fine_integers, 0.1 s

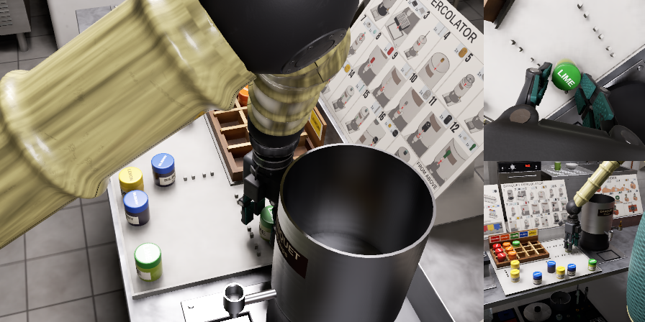R 685 -172 58, 1 0 -100, 16 -99 0, 54. Camera 232 -666 842, 45 56 -69, 80 -60 2
68451,-17166,5806,-31280,-2559,-92,5390

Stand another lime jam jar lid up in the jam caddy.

68438,-17097,5779,-31278,-2551,-108,3387
